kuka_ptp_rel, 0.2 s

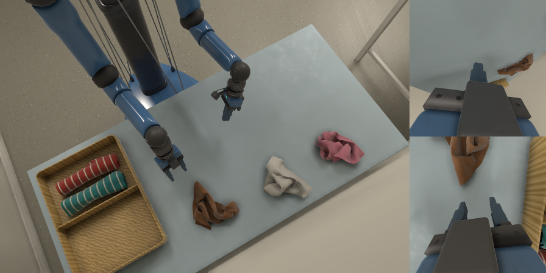R joints -11 17 81 -4 -72 -1, 631 -126 91, 44 1 -90, 19 -98 8, 54. L joints 6 3 96 28 -84 72, 524 161 89, 30 -43 -85, 91 -13 39, 0. Torso joints 759. Base. Camera 932 -107 1318, -29 12 -95, 49 87 -4

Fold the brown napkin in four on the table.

R: PTP_REL {A1 -3.15, A2 2.15, A3 -5.80, A4 -2.41, A5 5.17, A6 9.65}
R: GRIP(52.1)
L: GRIP(0.1)
